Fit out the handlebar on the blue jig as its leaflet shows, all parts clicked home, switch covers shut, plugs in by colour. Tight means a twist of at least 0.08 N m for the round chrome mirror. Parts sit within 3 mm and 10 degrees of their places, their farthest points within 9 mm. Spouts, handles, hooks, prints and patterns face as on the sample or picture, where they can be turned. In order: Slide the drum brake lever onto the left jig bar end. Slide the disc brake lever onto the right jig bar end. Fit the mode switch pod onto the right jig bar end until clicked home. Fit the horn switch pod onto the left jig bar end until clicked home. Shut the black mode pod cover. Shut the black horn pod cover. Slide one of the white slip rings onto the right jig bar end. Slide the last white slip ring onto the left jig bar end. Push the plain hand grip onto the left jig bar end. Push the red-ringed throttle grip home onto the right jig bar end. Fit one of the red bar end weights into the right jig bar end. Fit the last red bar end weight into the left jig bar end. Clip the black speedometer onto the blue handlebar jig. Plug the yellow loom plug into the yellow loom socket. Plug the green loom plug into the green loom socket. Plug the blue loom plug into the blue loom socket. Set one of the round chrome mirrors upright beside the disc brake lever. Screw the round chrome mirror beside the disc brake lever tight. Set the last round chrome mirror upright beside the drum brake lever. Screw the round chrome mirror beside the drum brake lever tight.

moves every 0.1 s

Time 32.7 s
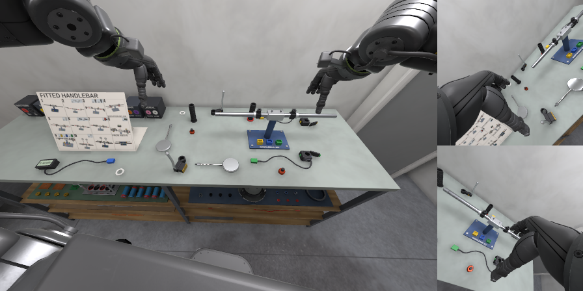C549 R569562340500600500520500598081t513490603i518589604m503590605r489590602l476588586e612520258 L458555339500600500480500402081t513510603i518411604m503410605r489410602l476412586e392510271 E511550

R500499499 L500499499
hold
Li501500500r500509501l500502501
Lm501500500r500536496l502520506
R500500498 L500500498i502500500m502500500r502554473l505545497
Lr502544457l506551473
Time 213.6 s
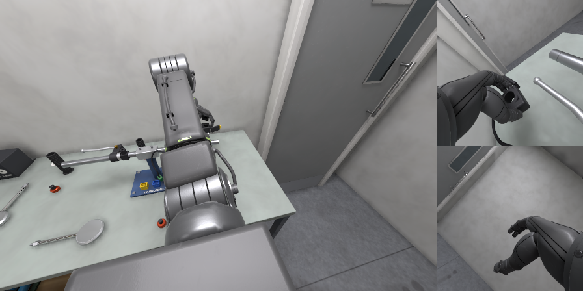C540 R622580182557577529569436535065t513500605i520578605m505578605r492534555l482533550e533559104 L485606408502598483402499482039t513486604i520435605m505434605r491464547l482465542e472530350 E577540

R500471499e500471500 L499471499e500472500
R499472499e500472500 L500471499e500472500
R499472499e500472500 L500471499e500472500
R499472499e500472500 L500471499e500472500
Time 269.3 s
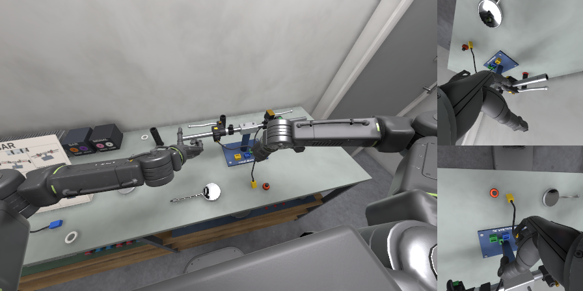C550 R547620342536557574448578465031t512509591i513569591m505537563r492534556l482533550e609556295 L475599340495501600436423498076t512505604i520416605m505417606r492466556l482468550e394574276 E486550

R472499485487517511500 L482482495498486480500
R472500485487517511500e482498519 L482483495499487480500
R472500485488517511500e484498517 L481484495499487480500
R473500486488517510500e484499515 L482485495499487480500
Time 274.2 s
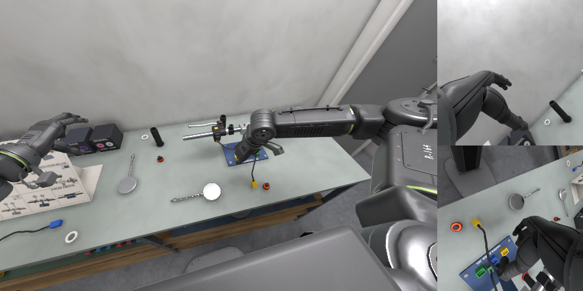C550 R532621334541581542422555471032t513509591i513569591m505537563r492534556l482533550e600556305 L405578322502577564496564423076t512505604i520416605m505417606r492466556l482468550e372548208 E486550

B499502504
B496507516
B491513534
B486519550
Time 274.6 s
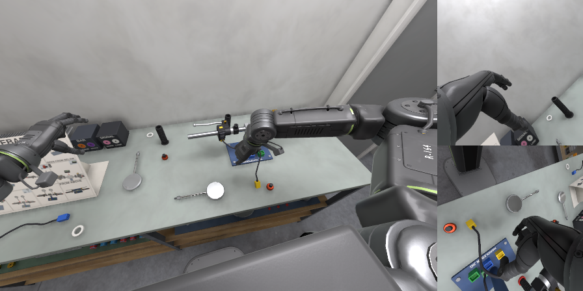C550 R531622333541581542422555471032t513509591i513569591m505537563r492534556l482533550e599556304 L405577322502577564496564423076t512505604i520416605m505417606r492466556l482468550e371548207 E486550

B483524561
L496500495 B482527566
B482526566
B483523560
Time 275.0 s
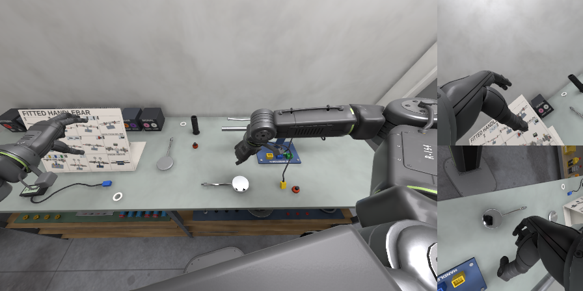C550 R532621334542580543422556471032t513509591i513569591m505537563r492534556l482533550e601556305 L405578322502577564497564423076t512505604i520416605m505417606r492466556l482468550e373548208 E486550

B486519550
R504501500 B491514535
B496507517
B501503510
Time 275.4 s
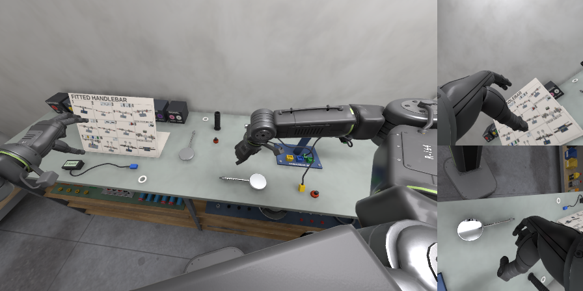C549 R532621334542580543422556471032t513509591i513569591m505537563r492534556l482533550e601556306 L406578322503577564497564423076t512505604i520416605m505417606r492466556l482468550e373549210 E486550

B505505520
B509510538
B512515553
B514519563
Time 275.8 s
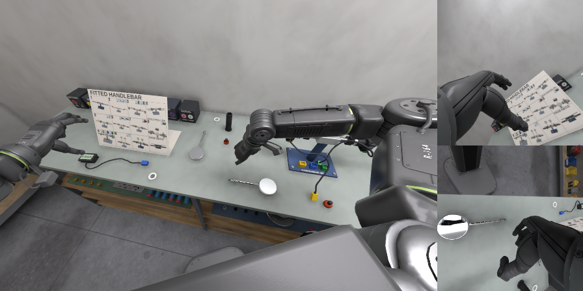C550 R531622334541581542422555471032t513509591i513569591m505537563r492534556l482533550e598556305 L405577322502577564496564423076t512505604i520416605m505417606r492466556l482468550e370549208 E486550

B514520567
B514519566
B512517559
B510513547
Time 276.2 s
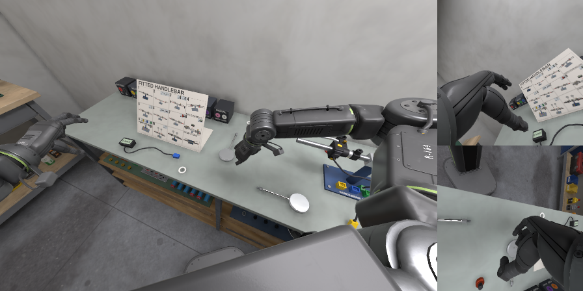C550 R532621333542580542422556471032t513509591i513569591m505537563r492534556l482533550e601556305 L405578322503577564497564423076t512505604i520416605m505417606r492466556l482468550e373548208 E486550

B506508530
B503504513
hold
hold
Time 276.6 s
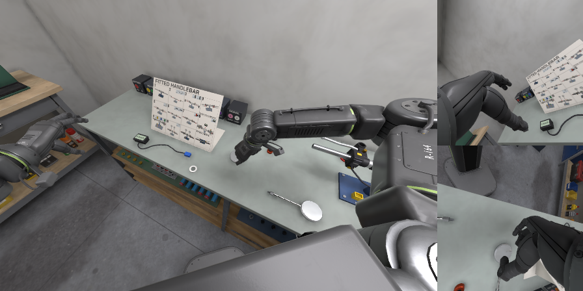C550 R532621333541580542422555471032t513509591i513569591m505537563r492534556l482533550e601556305 L406578322502577564496564423076t512505604i520416605m505417606r492466556l482468550e373548208 E486550

hold
hold
hold
hold
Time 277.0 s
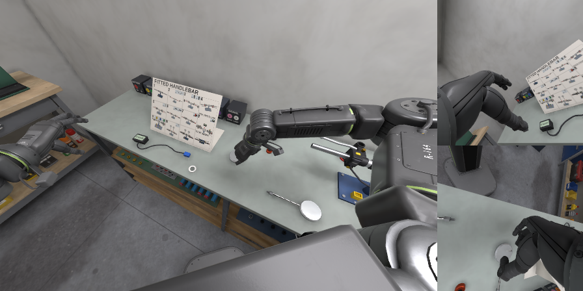C550 R532621334541581542422555471032t513509591i513569591m505537563r492534556l482533550e600556305 L405578322502577564496564423076t512505604i520416605m505417606r492466556l482468550e372548208 E486550

hold
hold
R492503502497504503500
R483507504494508505500
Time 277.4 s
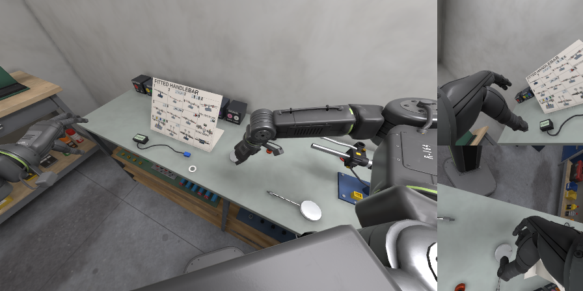C550 R531622334541581542421555471032t513509591i513569591m505537563r492534556l482533550e600556306 L405578322502577564496564423076t512505604i520416605m505417606r492466556l482468550e372548208 E486550

R473512507490513508500
R469514509489515509500
R466515510488516510500
R466515510488517511500
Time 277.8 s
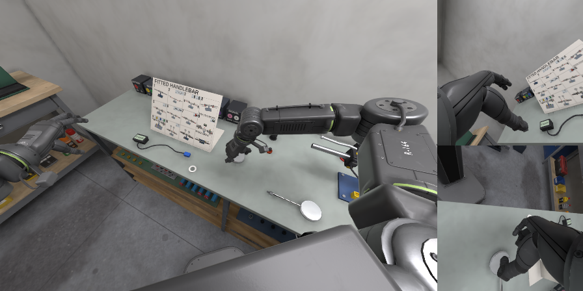C550 R522626336538589525413544479032t513509591i513569591m505537563r492534556l482533550e593559311 L405578322502577564496564423076t512505604i520416605m505417606r492466556l482468550e372548208 E486550

R466516509487517511500
R466516509487517511500
R466516509488517511500
R466516509488517511500
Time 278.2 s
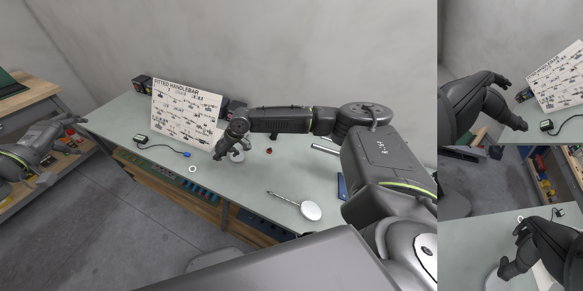C550 R510632339530595504405530491032t513509591i513569591m505537563r492534556l482533550e585565315 L405578322502577564496564423076t512505604i520416605m505417606r492466556l482468550e372548208 E486550

R467516509488517511500e478517507
R467516509488517511500e477518506
R467516510488517511500e477519505
R467517509488517511500e477521503
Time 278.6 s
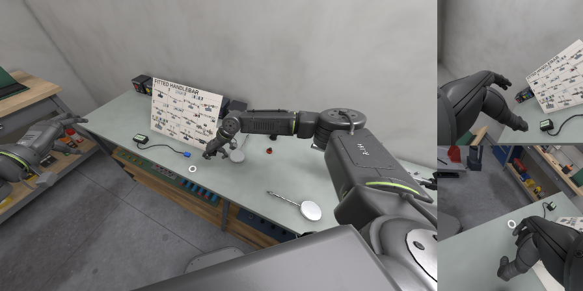C550 R498638342517597485402518507032t513509591i513569591m505537563r492534556l482533550e577571317 L405578322502577564496564423076t512505604i520416605m505417606r492466556l482468550e372548208 E486550

R467517509488517511500
R467517509488517511500
R468517509488517511500
R468517509488517511500
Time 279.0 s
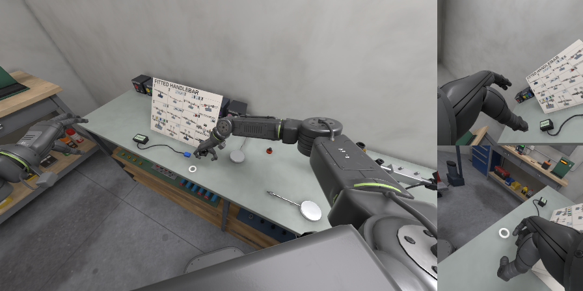C550 R486643345501595469403509524032t513509591i513569591m505537563r492534556l482533550e569579318 L405578322502577564496564423076t512505604i520416605m505417606r492466556l482468550e373548208 E486550

R468517509488517511500
R469517508489516511500
R473514507490514509500
R479511505492512507500
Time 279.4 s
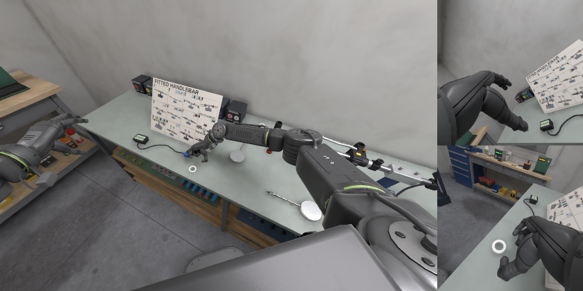C550 R475649348483589458409502541032t513509591i513569591m505537563r492534556l482533550e561587316 L405578322502577564496564423076t512505604i520416605m505417606r492466556l482468550e373548208 E486550

R488507503
R495504501498504503500
hold
R501499499
